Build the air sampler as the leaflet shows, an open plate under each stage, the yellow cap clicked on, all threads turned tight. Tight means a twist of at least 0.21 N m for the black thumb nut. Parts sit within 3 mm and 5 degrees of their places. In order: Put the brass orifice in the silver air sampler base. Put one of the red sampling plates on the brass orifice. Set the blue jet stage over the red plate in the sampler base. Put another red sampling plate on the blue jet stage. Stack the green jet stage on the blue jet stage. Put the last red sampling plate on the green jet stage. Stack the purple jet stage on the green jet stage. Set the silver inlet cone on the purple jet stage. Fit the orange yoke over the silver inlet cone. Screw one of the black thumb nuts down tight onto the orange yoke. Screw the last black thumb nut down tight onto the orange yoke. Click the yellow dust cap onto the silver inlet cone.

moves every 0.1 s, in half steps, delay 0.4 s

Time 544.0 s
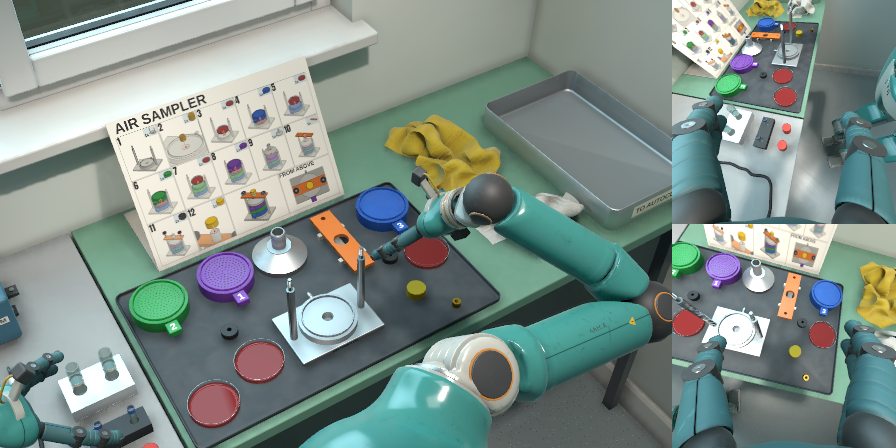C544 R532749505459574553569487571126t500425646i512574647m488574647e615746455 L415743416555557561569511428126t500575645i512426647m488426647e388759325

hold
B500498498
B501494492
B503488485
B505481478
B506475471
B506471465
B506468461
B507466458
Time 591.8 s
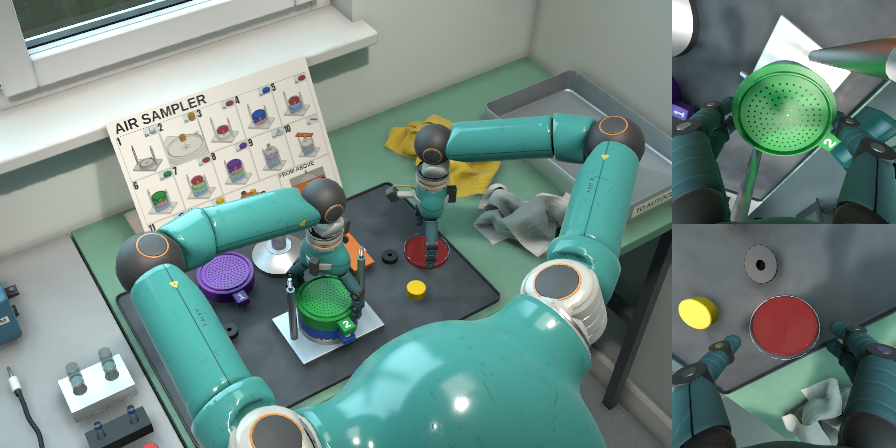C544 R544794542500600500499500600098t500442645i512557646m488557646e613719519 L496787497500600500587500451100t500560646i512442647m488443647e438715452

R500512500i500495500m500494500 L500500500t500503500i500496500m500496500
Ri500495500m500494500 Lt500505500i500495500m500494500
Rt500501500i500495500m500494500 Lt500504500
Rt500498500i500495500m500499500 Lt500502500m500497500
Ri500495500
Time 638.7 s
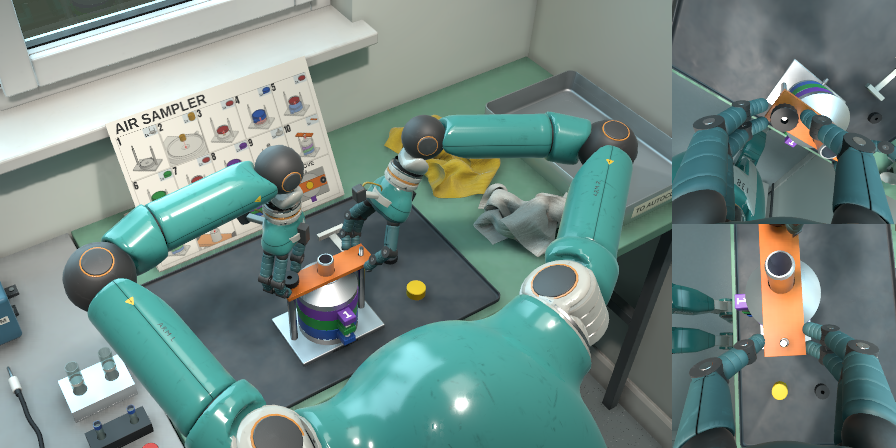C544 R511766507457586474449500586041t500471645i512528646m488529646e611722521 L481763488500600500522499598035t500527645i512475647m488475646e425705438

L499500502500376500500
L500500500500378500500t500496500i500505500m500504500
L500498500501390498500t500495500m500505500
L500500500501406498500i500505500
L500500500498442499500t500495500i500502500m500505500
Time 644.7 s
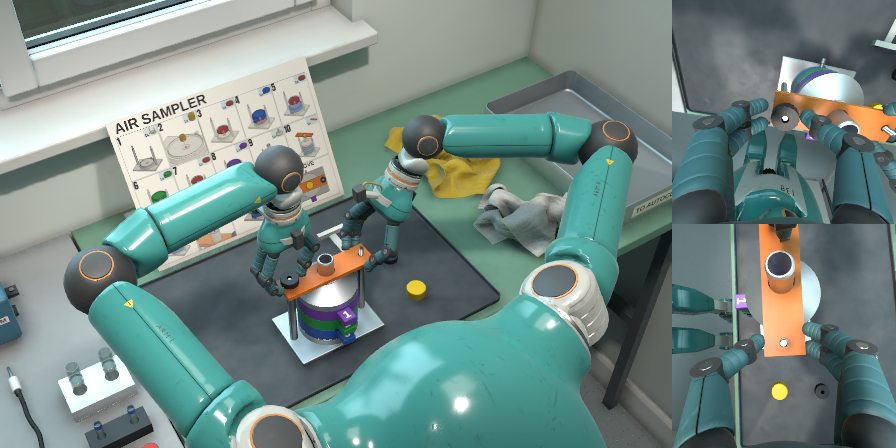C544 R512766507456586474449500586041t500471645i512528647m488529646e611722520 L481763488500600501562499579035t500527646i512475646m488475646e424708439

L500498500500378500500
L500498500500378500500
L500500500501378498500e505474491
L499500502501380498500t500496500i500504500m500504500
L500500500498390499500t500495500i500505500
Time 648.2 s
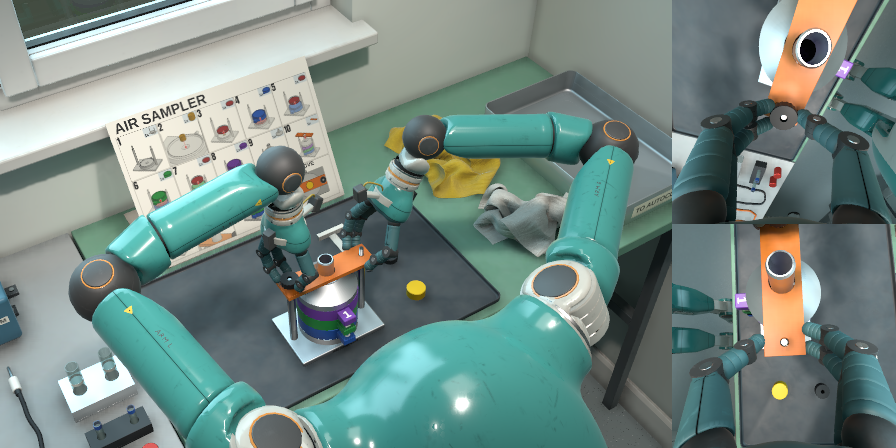C544 R512766507456586474449500586041t500471645i512528646m488529646e612722520 L481763488500600500557500418023t500522646i512482646m488481646e424717442

L495498501502612501500t500497499i500501499m500502499
L495498504499596502500t500502500i500500499m500500499
L498500503499558502500t500503500i500499500m500499500
L499500502t500505500i500499500m500497500
Lt500505500i500497500m500495500
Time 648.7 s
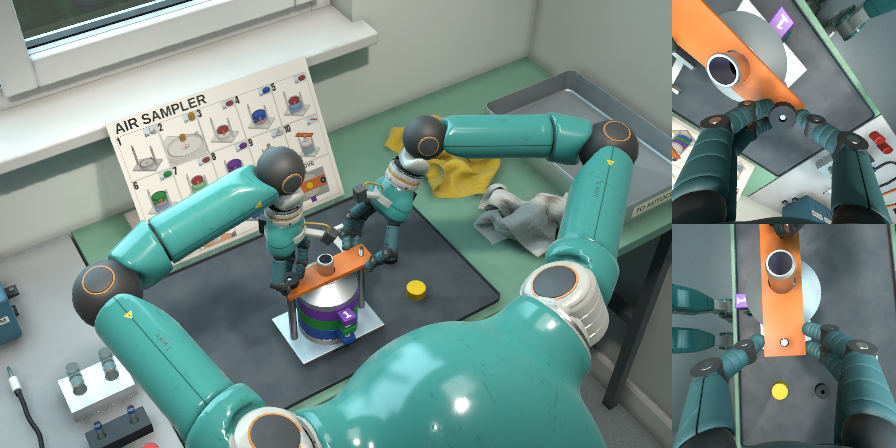C544 R512766507456586474449500586041t500471645i512528646m488529646e612722520 L481763488500600500452500412023t500521645i512481646m488480647e424720442

Lm500496500
L500500500500492500500t500502500
L500500500500456500500
L500500500500416500500i500499500m500499500
L500500500501390498500i500499500e499484495
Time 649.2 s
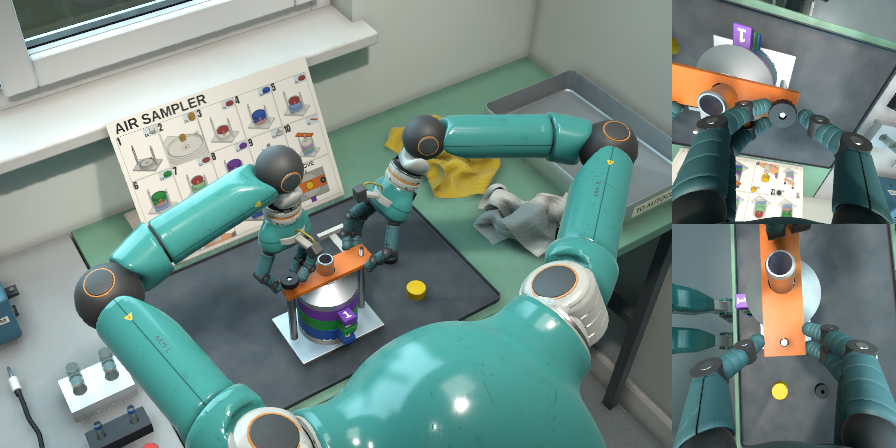C544 R512766507456586474449500586041t500471645i512528646m488529646e612722520 L481763488500600499425500434032t500526646i512477647m488477646e424721443

L500500500501382498500
L500500500501378498500
L500502500498378499500
L500500500498378499500t500499500e499482495
L500500500501378498500
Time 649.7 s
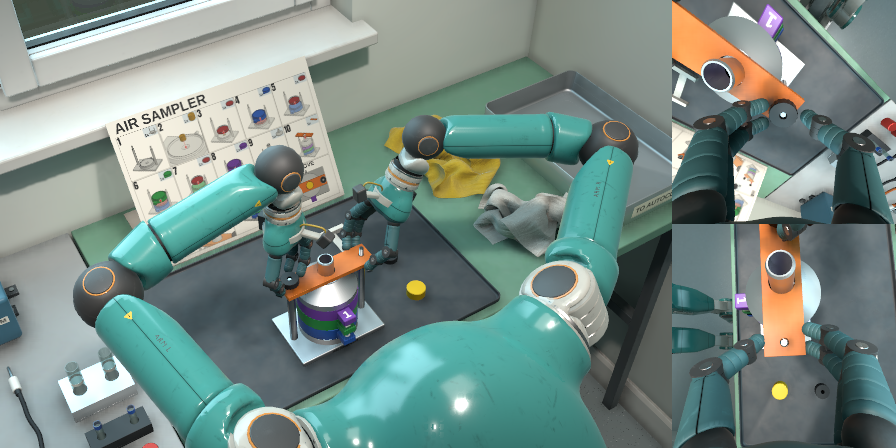C544 R512766507456586474449500586041t500471645i512528646m488529646e612722520 L481763488500600500479500402035t500527646i512475646m488475646e424718442

L500500500501378498500
L500500500500378500500
L499500502500378500500
L500500500501378498500e500478493
L500500500499378497500
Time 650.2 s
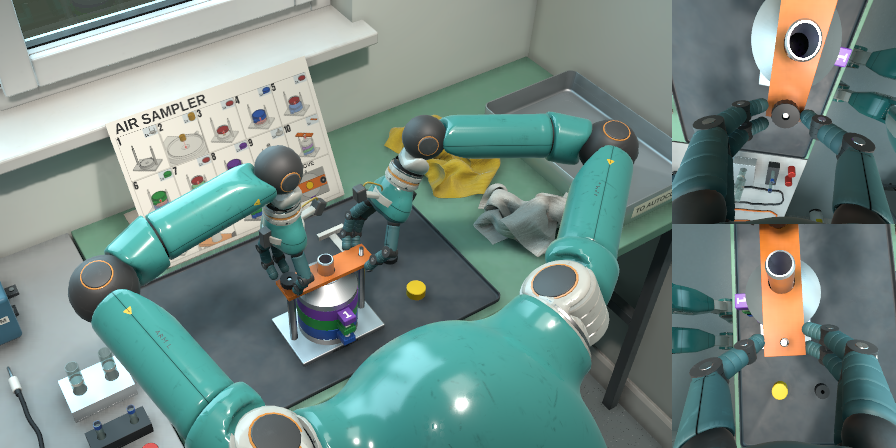C544 R512766507456586474449500586041t500471645i512528646m488529646e612722520 L481763488501600500585500447034t500526646i512475646m488475646e424715441

L499498502499376497500
L500502500498376499500
L500500500500378500500
L500500500500378500500e507476497
L500500500500378500500
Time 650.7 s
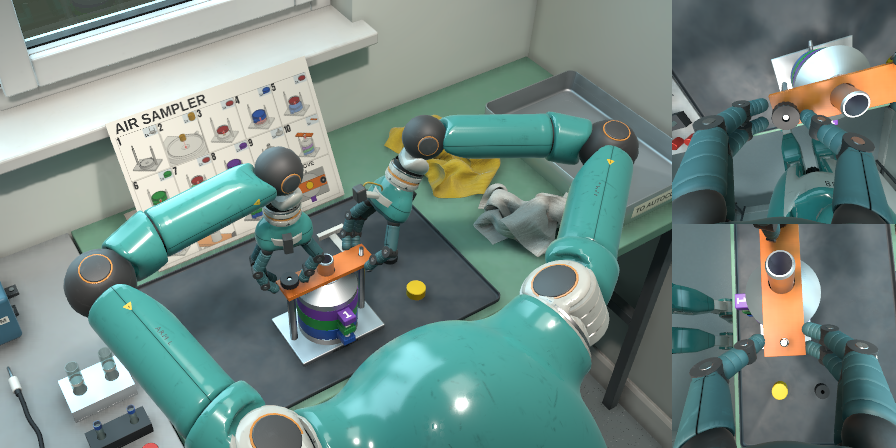C544 R512766507456586474449500586041t500471645i512528646m488529646e612722520 L481763488501600500584499554035t500526646i512475646m488475646e424710440

L500500500501378498500
Ri500493498m500491498 L500500500501378498500
L499500502499378497500
Re497500501 L499500502498380499500e508476495
L500500500498378499500
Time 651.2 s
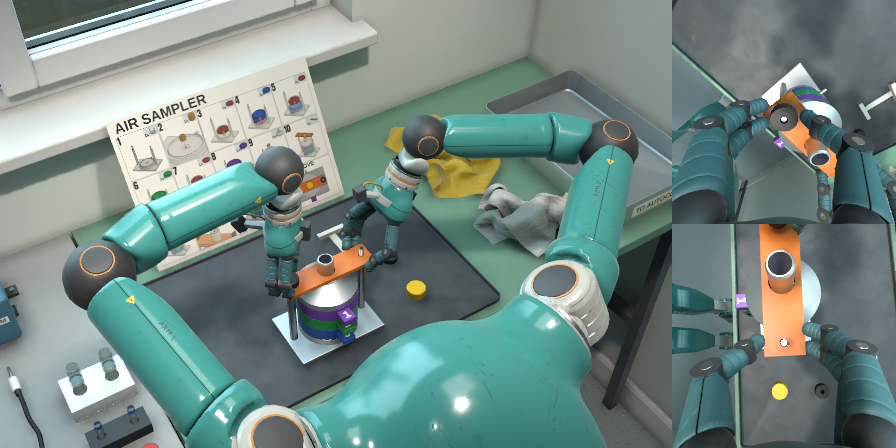C544 R512766507456586474449500586041t500471645i512528646m488529646e612722520 L481763488500600501488499599034t500526646i512475646m488475646e425705438

L500500500500380500500t500495500i500504500m500503500
L500500500501388498500i500505500m500504500
L500500500501404498500t500495500
L500500500500442500500t500495500i500505500m500504500
Lt500495500i500499500m500504500
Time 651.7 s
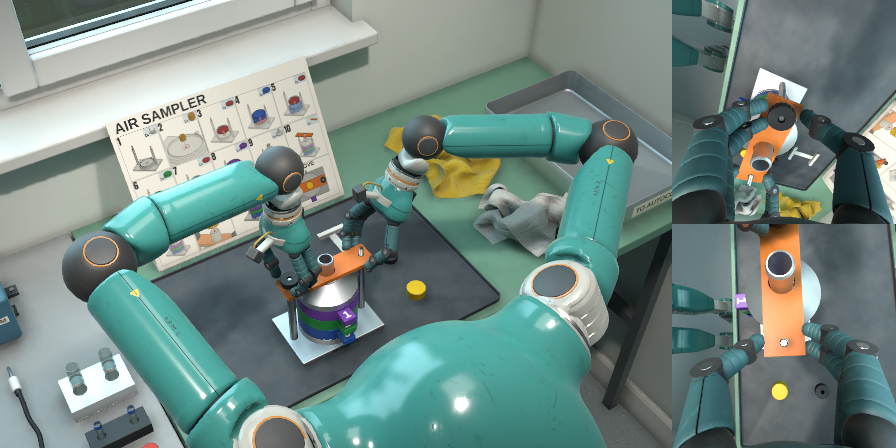C544 R512766507456586474449500586040t500471645i512527646m488529646e612722520 L481763488500600500410500543034t500526646i512475646m488475646e427699437

Lt500497499i500503499m500502500
Lt500493497i500505498m500504499
L499502502500508500500i500507498
L499500502500544500500i500506498
L500500500500584500500t500493498i500507499m500505499e498510503
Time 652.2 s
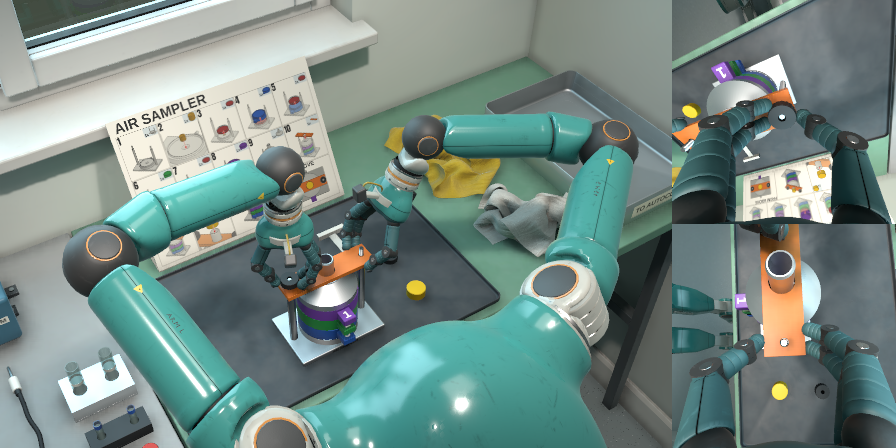C544 R512766507456586474449500586040t500471645i512527646m488529646e612722520 L481763488499600500401499488026t500521646i512478647m488478647e427697437

L500500500500610500500
L500500500499620502500
L500500500501622503500
L498500499501622503500
L498500499499622502500t500492497i500506498m500506498
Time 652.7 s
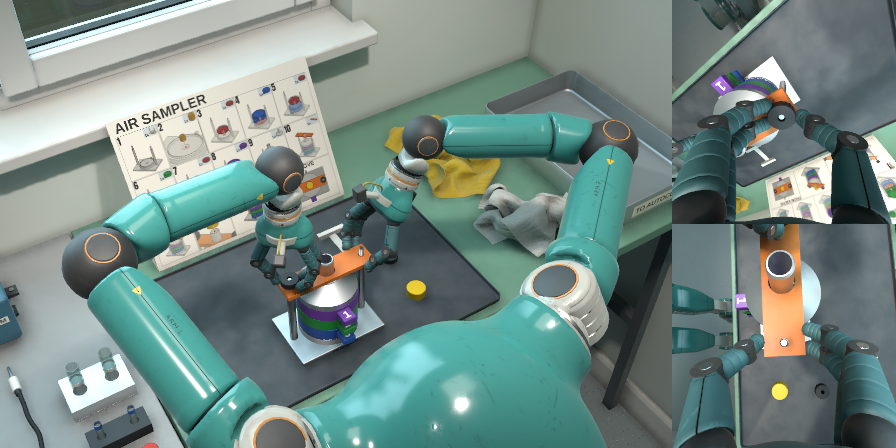C544 R512766507456586474449500586040t500471645i512527646m488529646e612722520 L481763488500600500404500530024t500520645i512479647m488479646e426699437

L498500499499622502500t500491497i500507498m500507498e495514501
L498500499500622500500t500490497
L497500498500622500500t500489496
L497500498501622503500
L497500498501622503500t500489496
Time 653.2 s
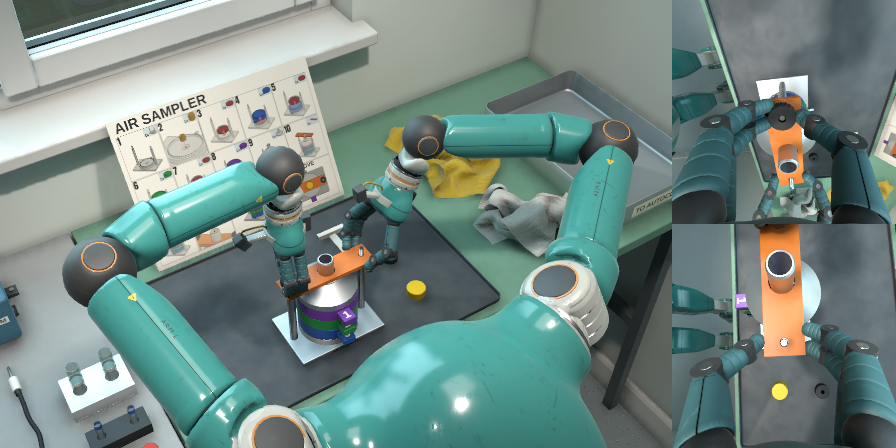C544 R512766507456586474449500586040t500471645i512527646m488529646e612722520 L481763488500600500496500600023t500520646i512481647m488480646e425705439

L497500498499622502500e498516503
L497500498499622502500
L497500498502622501500
L494500499502622501500
L494500499499622502500e499510502
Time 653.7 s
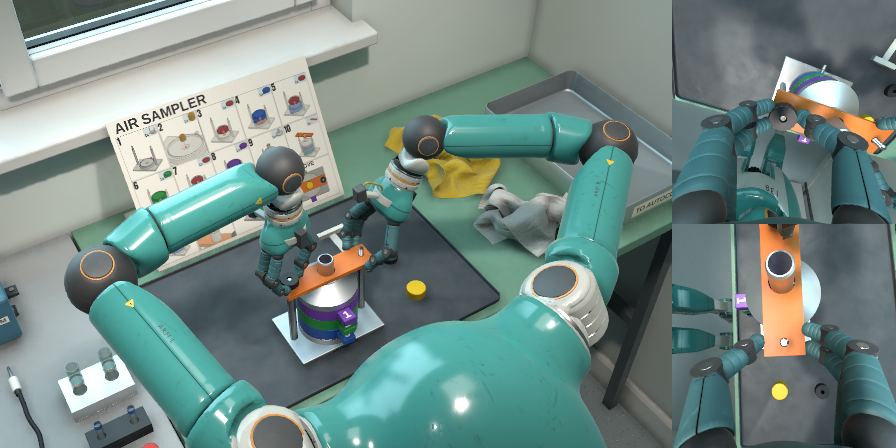C544 R512766507456586474449500586040t500471645i512527646m488529646e612722520 L481763488500600500588500547023t500521646i512482646m488481646e424711440

L494500499499622502500
L496500500501624503500
L495500501501622503500
L495500501501622503500
L495500501501622503500
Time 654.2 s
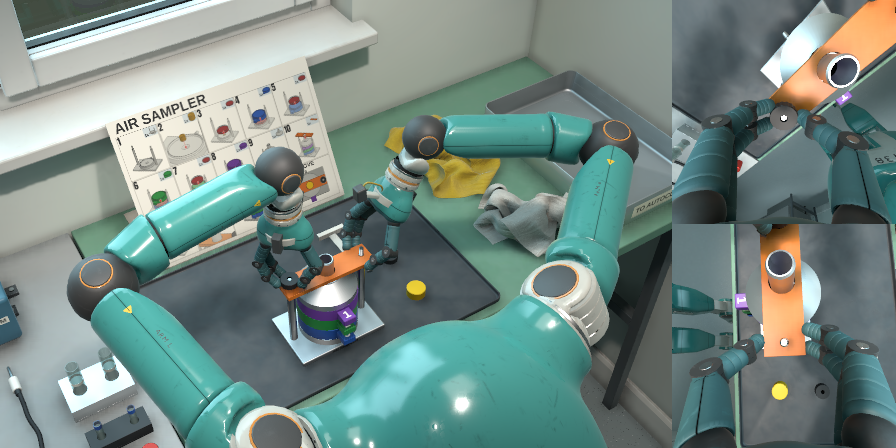C544 R512766507456586474449500586040t500471645i512527646m488529646e612722520 L481763488501600500581499441023t500522646i512482646m488481646e424715441

L495500501501622503500
L495500501500620500500t500491498i500503499m500503499e501508503
L495498501500610500500t500497499i500501499m500501499
L496498502502594501500t500501500i500499500m500499500
L498500503501558503500t500503500i500499500m500499500
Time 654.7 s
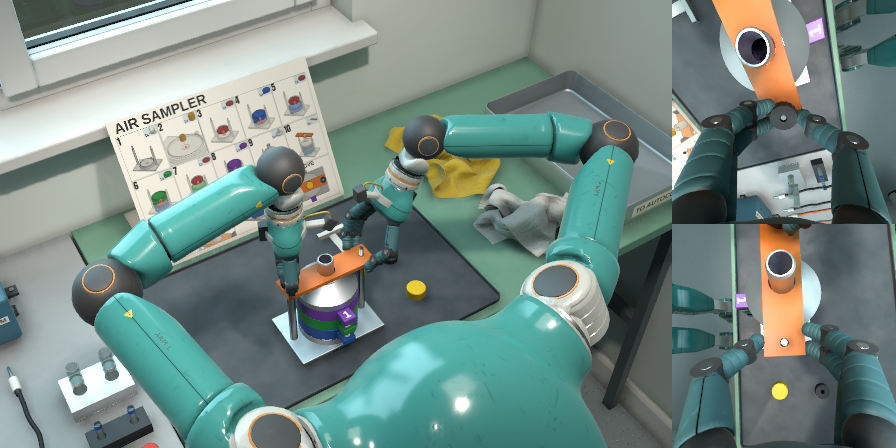C544 R512766507456586474449500586040t500471645i512527646m488529646e612722520 L481763488500600500493500400023t500521646i512482647m488481646e424720442

L499500502t500504500i500499500m500497500
L500500500500504500500t500505500i500498500m500496500
Li500496500m500496500
Li500496499
L500500500500492500500m500498500
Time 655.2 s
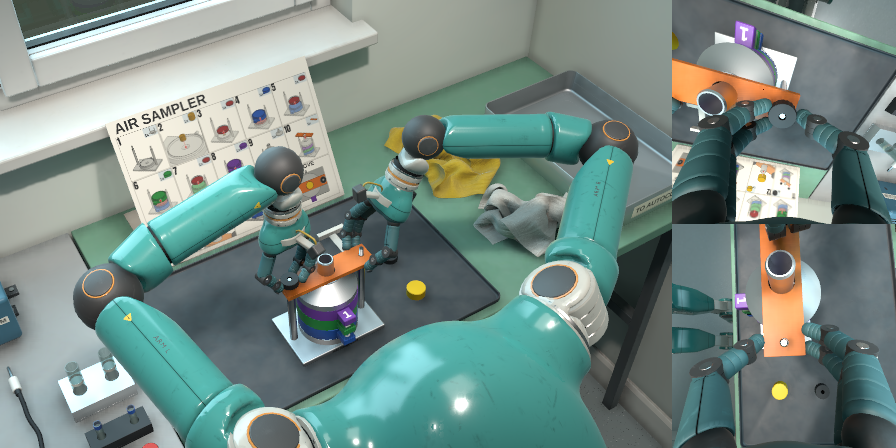C544 R512766507457586474449500586040t500471645i512527646m488529646e612722520 L481763488500600500425500434027t500523646i512478647m488479646e424721443

L500500500500454500500i500499500
L500500500500414500500
L500500500499390497500e499484495
L500500500499382497500
L499500502500378500500t500499500
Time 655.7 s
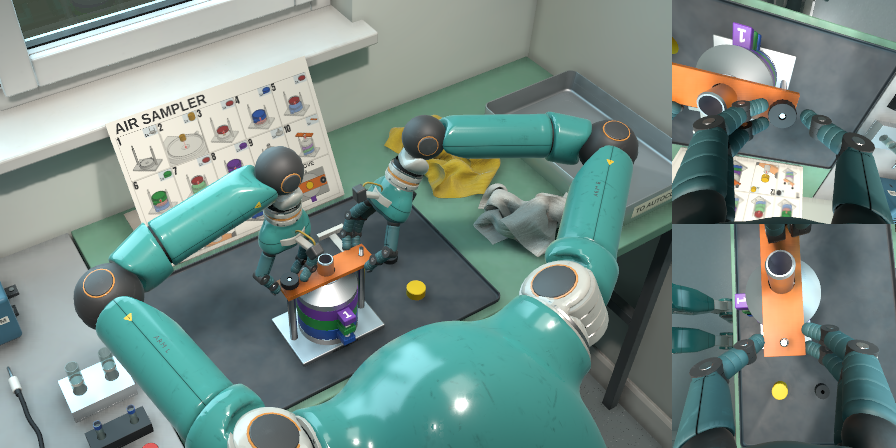C544 R512766507456586474449500586040t500471645i512527646m488529646e612722520 L481763488500600500429500430035t500527646i512474646m488475646e424721443

Ri500495499 L500502500500378500500
L500500500501378498500
L500500500501378498500
L500500500498378499500e500480496
L500500500498378499500
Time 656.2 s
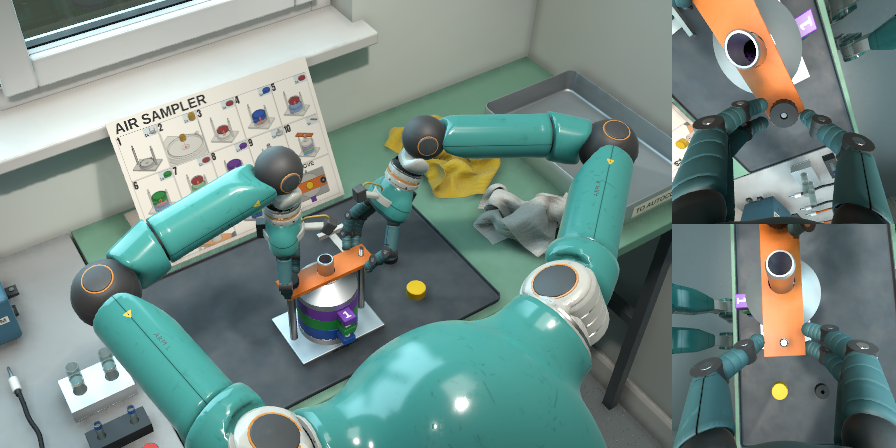C544 R512766507456586474449500586040t500471645i512527646m488529646e612722520 L481763488500600500534500406035t500527646i512474647m488475646e424717442

L499500502500380500500
L500500500501380498500
L500500500501378498500
L499500502500378500500e500478493
L499500502500378500500
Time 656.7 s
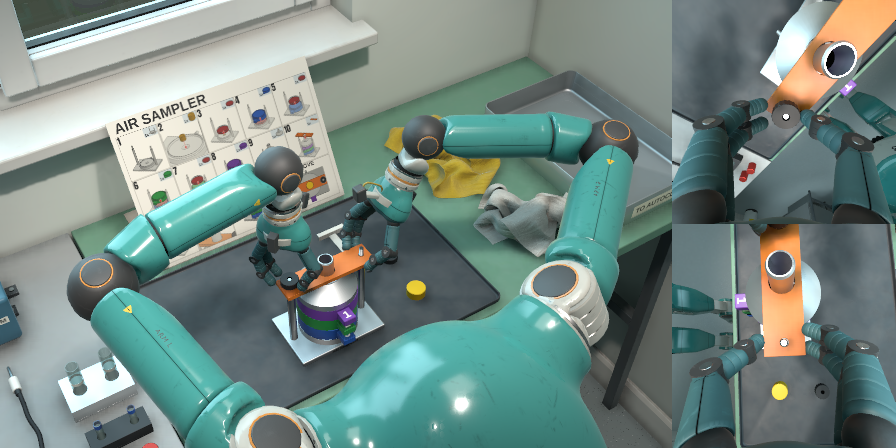C544 R512766507456586474449500586040t500471645i512527646m488529646e612722520 L481763488500600500598500479035t500526646i512474647m488475646e424713441

L500500500500378500500
L500500500499378497500
L500500500501378498500
L500500500501378498500e508472495
L500500500498378499500
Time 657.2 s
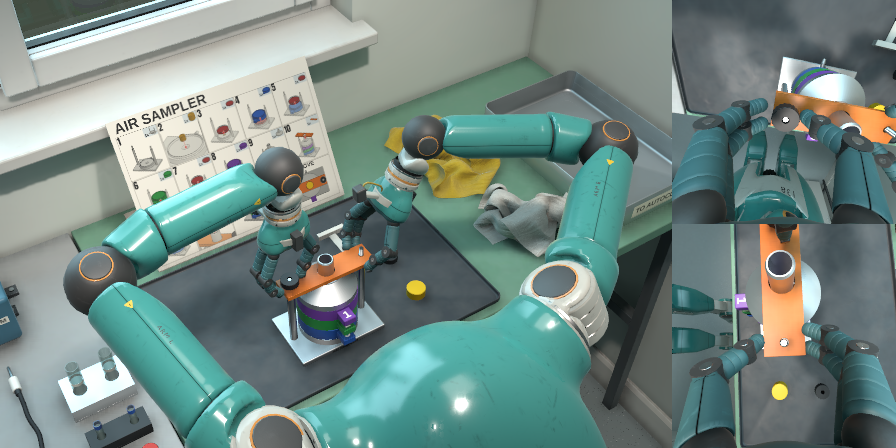C544 R512766507456586474449500586040t500471645i512527646m488529646e612722520 L481764488500600500562500578035t500526646i512474647m488475646e424708439

L500500500498378499500
L500502500501378498500
L500500500501378498500
L499500502500378500500t500495500i500505500m500504500
L499500502498388499500t500494500
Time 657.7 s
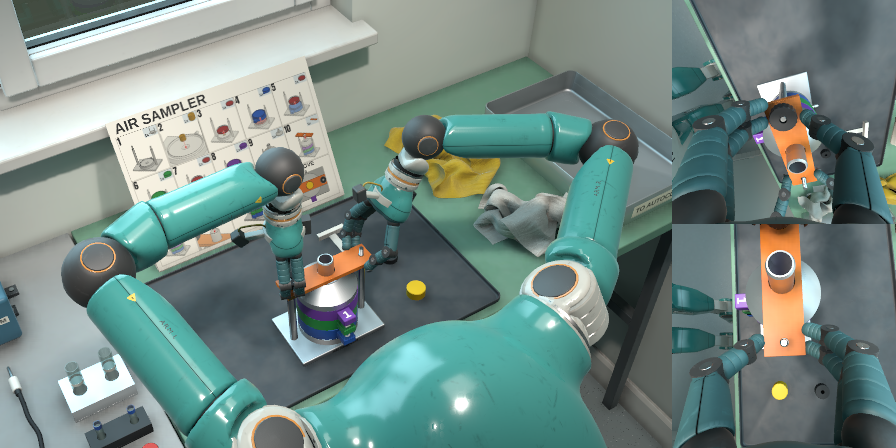C544 R512766507456586474449500586040t500471645i512527646m488529646e612722520 L481763488500600500456500590035t500526646i512474647m488475646e426703438

L500500500499406497500t500494500i500506500m500504501e509478496
L500500500501442498500t500494500i500506500m500504501
Lt500499500i500501500m500505500
Lt500493497i500505498m500505498
Lt500480491i500515494m500514494
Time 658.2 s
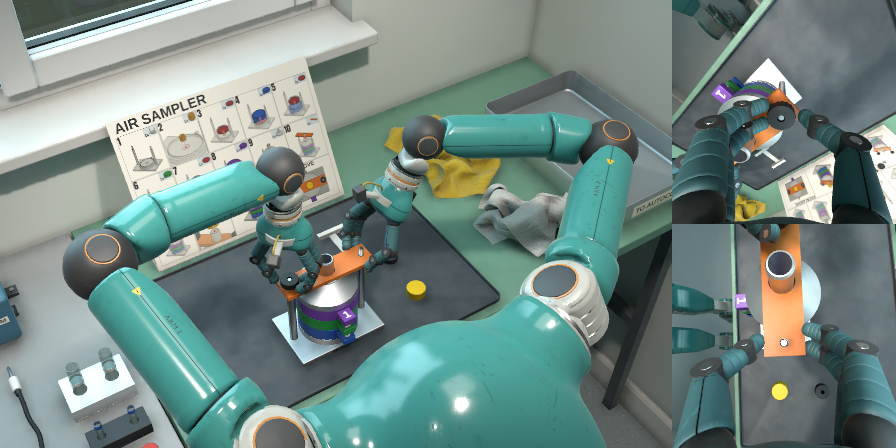C544 R512766507456586474449500586040t500471645i512527646m488529646e612722520 L481764488500600500400500498027t500521646i512478647m488478647e427698437

L499500502500506500500t500474488i500520492m500518493
L500498500499538502500t500476489m500518493
L500498500499576502500
L500498500500602500500
L500498500500616500500
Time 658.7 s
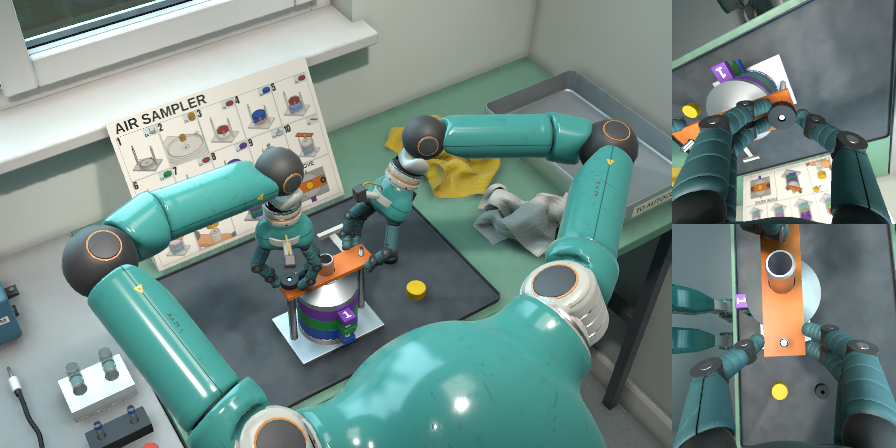C544 R512766507456586474449500586040t500471645i512527646m488529646e612722520 L481764488500600500400500490022t500519645i512480646m488480646e427697437

L499498497501620503500
L499498497501622503500t500474487i500522491m500520492
L499498497499622502500t500471485i500524490m500523491e495514501
L498498496499622502500t500468483i500526489m500525490
L498498496501622503500
